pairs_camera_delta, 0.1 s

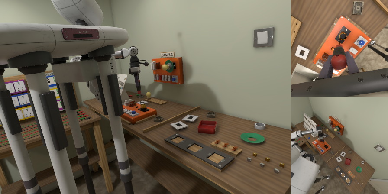R -55 -92 1244, 13 96 26, -12 28 -95, 31. Base. Camera 465, -13 -96 -26

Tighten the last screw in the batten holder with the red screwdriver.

position x=+1 y=+7 z=+2 rotation rx=+0.3 ry=+1.9 rz=+0.5 grip=-10 | base forward=+0 left=+0 turn_left=+0.0
